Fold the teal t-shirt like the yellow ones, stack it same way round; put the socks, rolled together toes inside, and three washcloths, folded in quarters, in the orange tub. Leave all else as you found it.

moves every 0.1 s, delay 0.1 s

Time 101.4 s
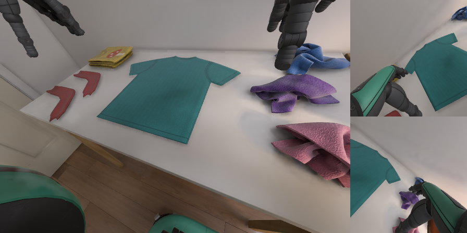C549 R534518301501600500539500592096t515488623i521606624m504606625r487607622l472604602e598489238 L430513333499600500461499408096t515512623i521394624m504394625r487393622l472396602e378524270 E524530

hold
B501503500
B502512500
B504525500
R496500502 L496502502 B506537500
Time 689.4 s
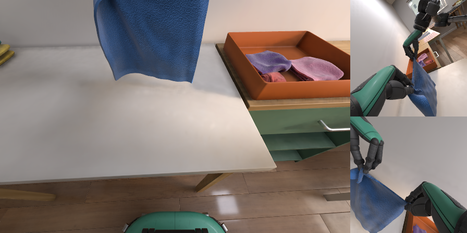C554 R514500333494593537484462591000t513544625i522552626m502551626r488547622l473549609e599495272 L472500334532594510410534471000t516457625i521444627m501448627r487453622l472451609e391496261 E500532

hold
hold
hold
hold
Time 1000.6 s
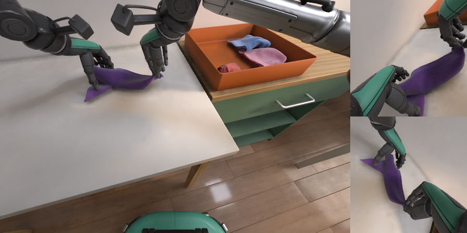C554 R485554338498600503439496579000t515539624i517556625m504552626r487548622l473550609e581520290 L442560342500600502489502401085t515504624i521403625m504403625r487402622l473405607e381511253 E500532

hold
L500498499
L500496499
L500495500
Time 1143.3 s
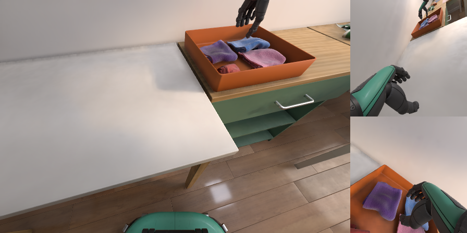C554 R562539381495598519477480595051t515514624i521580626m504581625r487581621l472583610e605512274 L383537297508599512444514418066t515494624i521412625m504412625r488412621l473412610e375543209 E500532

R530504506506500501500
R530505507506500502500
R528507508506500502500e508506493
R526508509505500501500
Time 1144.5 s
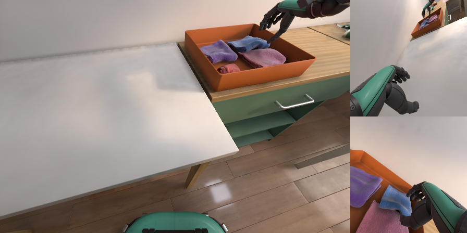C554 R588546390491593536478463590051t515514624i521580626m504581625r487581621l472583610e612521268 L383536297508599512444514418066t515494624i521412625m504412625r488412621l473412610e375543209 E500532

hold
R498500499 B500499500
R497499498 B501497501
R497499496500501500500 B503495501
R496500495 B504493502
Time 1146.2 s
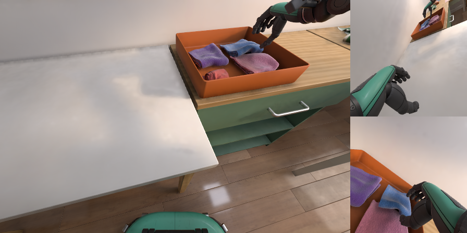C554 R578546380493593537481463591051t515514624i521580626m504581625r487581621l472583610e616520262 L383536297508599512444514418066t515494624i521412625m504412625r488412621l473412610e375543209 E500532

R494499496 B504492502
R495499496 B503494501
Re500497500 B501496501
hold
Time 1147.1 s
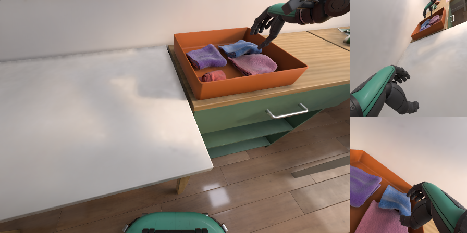C554 R575546378493593537481463591051t515514624i521580626m504581625r487581621l472583610e617519261 L383536297508599512444514418066t515494624i521412625m504412625r488412621l473412610e375543209 E500532

hold
R499500501497500499500t500495500i500505500m500505500r500505500l500505500
R497501503494499499500
R496501505492499499500
R495501505491499498500t500498500
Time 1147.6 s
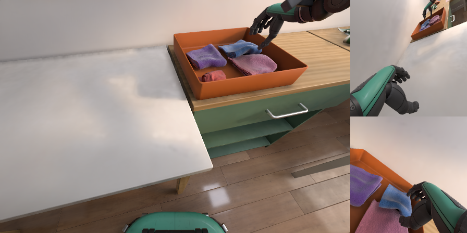C554 R574547379493594532480467592058t515510624i521584626m504584625r487584621l472587610e615519263 L383536297508599512444514418066t515494624i521412625m504412625r488412621l473412610e375543209 E500532

R495502505490499497500
R495503505489499497500
R496505506488499497500
R496505506488499497500
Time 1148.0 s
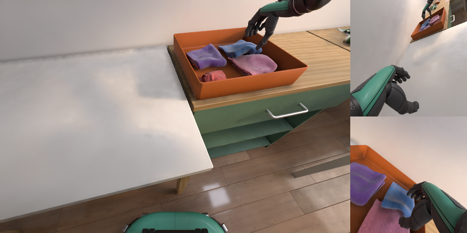C554 R573548380496598520478480595061t515509624i521585626m504585625r487586621l472588610e609517270 L383536297508599512444514418066t515494624i521412625m504412625r488412621l473412610e375543209 E500532

R496506505489499498500
R497507504490500498500
R498509504492500498500
R498510504493500498500
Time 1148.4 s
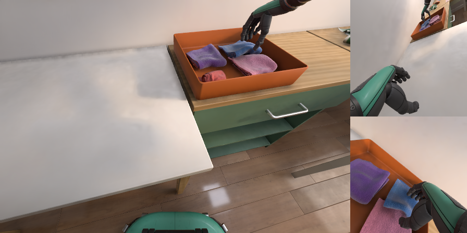C554 R571552382500600501477499597061t515509624i521585626m504585625r487586621l472588610e600515278 L383536297508599512444514418066t515494624i521412625m504412625r488412621l473412610e375543209 E500532

R499511504494500498500
R499510503495500498500
R499509502496500499500
R499507501496500499500
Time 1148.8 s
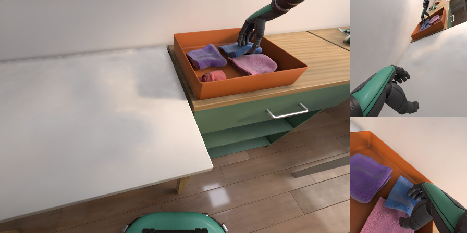C554 R571556384502600491477509597061t515509624i521585626m504585625r487586621l472588610e594516283 L383536297508599512444514418066t515494624i521412625m504412625r488412621l473412610e375543209 E500532

R499504501
hold
hold
hold
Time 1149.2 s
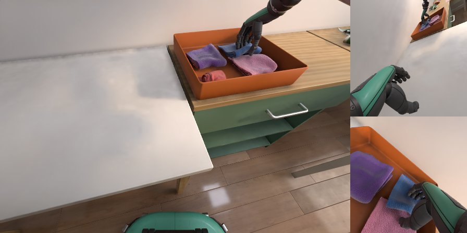C554 R570558384503599487477513596061t515509624i521585626m504585625r487586621l472588610e591516285 L383536297508599512444514418066t515494624i521412625m504412625r488412621l473412610e375543209 E500532

hold
Rt500501500r500499500l500501500
R501500501498500499500t500507500i500494500m500494500r500493500l500495500
R501500501495500499500t500512500i500489500m500488500r500488500l500489500
R499500502495500499500t500511500i500488500m500488500r500489500
R499499503495500499500t500504500i500498500m500499500r500496500
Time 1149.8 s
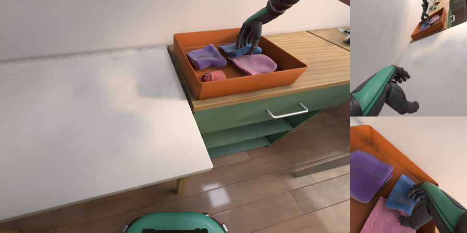C554 R571559384504599484477516596051t515514624i521580626m504580625r487580621l472582610e588516287 L383536297508599512444514418066t515494624i521412625m504412625r488412621l473412610e375543209 E500532

R499499502496500499500t501515497i500493498m500498499r500496500l500495500
R499499501497500499500t500502500i500498500m500498500r500499500l500497500
R500499500497500499500t501505499i500494499r500494500l500494500
Rt501511498i499490499m500494500r500494500l500494500
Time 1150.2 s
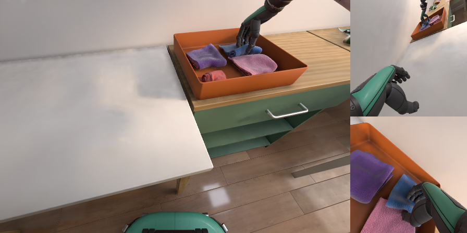C554 R570559385505598478477522595034t515525623i521572625m504575625r487573621l472576610e579516290 L383536297508599512444514418066t515494624i521412625m504412625r488412621l473412610e375543209 E500532

R500499498t501515496i499489498m500494499r500494500l500494500
Rt500509498i500494499r500495500l500496500
R501499498t500500501i500498500m500497500r500495500l500495500
R501499498t500495502i500500501r500496500
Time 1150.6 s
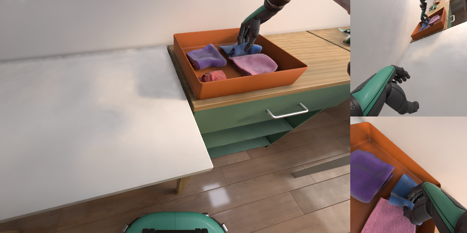C554 R570558384506597476477524594014t516536621i520563624m504568624r487566621l472568610e577516291 L383536297508599512444514418066t515494624i521412625m504412625r488412621l473412610e375543209 E500532

Rt500495502r500497500l500497500
Rm500499500r500497500l500497500
Rt499498501
Rt499498500r500498500l500498500
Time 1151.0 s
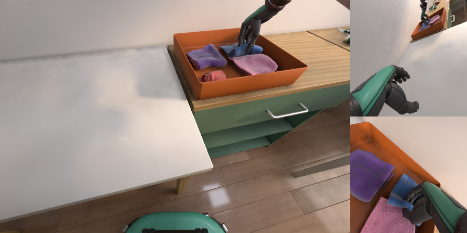C554 R571558384506597476477524594019t516531623i520563625m504567624r487562621l472563610e579516290 L383536297508599512444514418066t515494624i521412625m504412625r488412621l473412610e375543209 E500532

Rt500498500r500498500
Rl500499500
Rm500499501
Rt500499501
Rt500503500i500498500
R499499500499500500500t501514496i500493498m500496498
R499498499498500499500t502527490i500486495m500492497r500499500l500499500
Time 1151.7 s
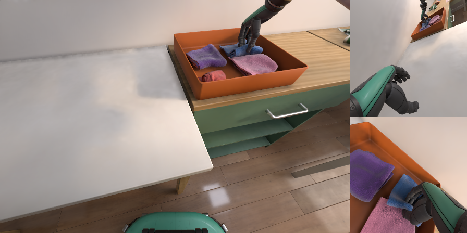C554 R571558384506597476477524594021t515528624i520563625m504565625r487560622l472562610e579516290 L383536297508599512444514418066t515494624i521412625m504412625r488412621l473412610e375543209 E500532

R500498499500500500500t503531487i500483494m500490497r500498500
R501497497503500501500t503524489
R502498496505500501500t503523489l500498500
R502498496507500501500t502524488i498482493m501492497r500497500l500497500e531496487
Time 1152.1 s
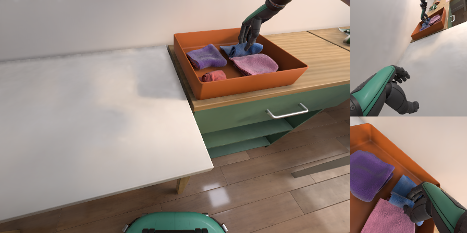C554 R571557383505597478477523595005t517540621i522560625m504561624r487558622l472561610e580515289 L383537297508599512444514418066t515494624i521412625m504412625r488412621l473412610e375543209 E500532

R501498496508500502500t502525488i498481493m501491497l500497500e530498486
R501498496509500503500r500497500l500497500e529500485
R501499497509500503500e525503486
R501498498508500502500t503526488i500480492m500490496r500498500
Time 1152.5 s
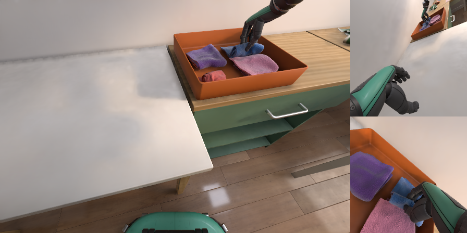C554 R571557382503599490477510597005t516540622i520560625m505560625r487556622l472557610e593515283 L383537297508599512444514418066t515494624i521412625m504412625r488412621l473412610e375543209 E500532

Ri500479492l500499500
R500499499501500501500i499479492r500498500
Rt502526487i497478492m500489496r501497500l500498500
Rt501527486
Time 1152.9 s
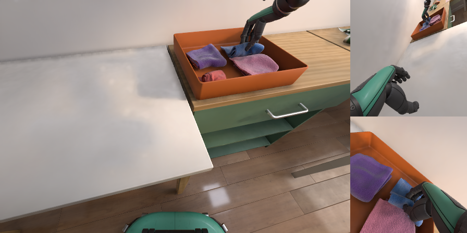C554 R571556382501600496476504597004t518540622i524560626m504560625r487554622l472556610e598515280 L383536297508599512444514418066t515494624i521412625m504412625r488412621l473412610e375543209 E500532

Ri496478491m500489496
Rt501529486r500498499l500498500
R499499500m501489496
R499496502502500500500i494478491r500498499
R500493503504500501500t500530485m501489495r500498500l500499500
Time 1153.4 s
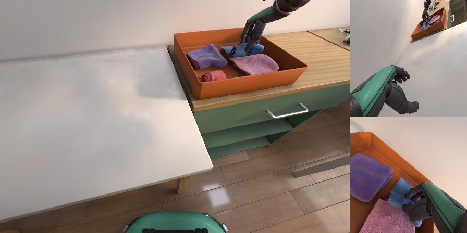C554 R571556382501600496477504597003t520540623i526559626m503558625r488552622l472554610e598516280 L383536297508599512444514418066t515494624i521412625m504412625r488412621l473412610e375543209 E500532

R500491504505500501500i492478491l500499500
R499490505505500501500m501489495r500498500l500498500
R499489506505500501500
R499488507506500502500t500531485
